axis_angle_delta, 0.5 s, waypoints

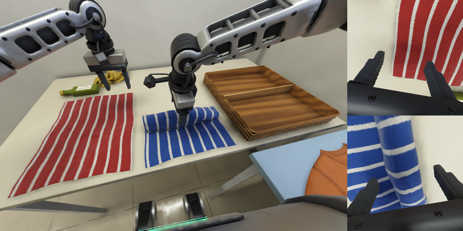R 405 -71 90, 20 2 -98, 98 9 20, 90. L 524 141 133, 0 0 -100, -1 100 0, 66. Base. Head -9 49. Camera 117 -12 391, 65 -10 -75, -15 -99 0

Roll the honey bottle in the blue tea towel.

right position: 1.1 0.1 0.1; rotation: -0.09 1.00 0.00 11.1
left position: 0.0 0.0 0.0
base: 0.0 0.0 0.0
